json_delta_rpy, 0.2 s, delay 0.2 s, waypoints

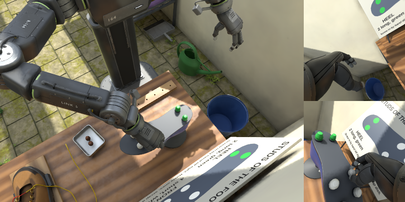R 590 -166 193, -2 -1 -100, 86 51 -2, 9, tips 10 30 103, 21 53 105, 4 50 104, -8 34 50, -18 33 45. L 449 206 286, 0 0 -100, -95 -32 0, 53, tips 13 -7 104, 20 -72 106, 5 -72 105, -8 -34 55, -18 -33 50. Base. Camera 762 -246 864, -39 20 -90, 52 86 -4

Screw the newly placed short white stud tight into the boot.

{"right": {"position": {"x": 1.0, "y": 2.1, "z": 1.1}, "rotation": {"roll": 0.7, "pitch": -0.7, "yaw": -56.5}, "grip": 0.00, "thumb": {"thumb_x": 6.8, "thumb_y": 17.1, "thumb_z": -7.3}, "index": {"index_x": -2.7, "index_y": -10.3, "index_z": -3.5}, "middle": {"middle_x": 1.2, "middle_y": -6.6, "middle_z": -3.8}, "ring": {"ring_x": 0.0, "ring_y": 1.0, "ring_z": -1.9}, "little": {"little_x": 0.0, "little_y": 1.0, "little_z": -1.6}}, "left": {"position": {"x": 0.5, "y": 0.0, "z": -0.3}, "rotation": {"roll": -0.1, "pitch": -0.2, "yaw": 0.0}, "thumb": {"thumb_x": 0.0, "thumb_y": 0.2, "thumb_z": 0.0}, "index": {"index_x": 0.0, "index_y": -0.2, "index_z": 0.0}, "middle": {"middle_x": 0.0, "middle_y": 0.3, "middle_z": -0.1}, "ring": {"ring_x": -0.1, "ring_y": -0.3, "ring_z": -1.2}, "little": {"little_x": 0.5, "little_y": 0.4, "little_z": -0.2}}, "base": {"forward": 0.1, "left": -0.1, "turn_left": 0.0}}
